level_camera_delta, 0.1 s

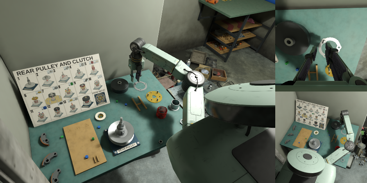R 39 784 901, 0 100 0, 90 0 43, 26. Base. Camera 1699, 5 71 71, 100 -7 0

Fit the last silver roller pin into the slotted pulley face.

R499512525500498500500
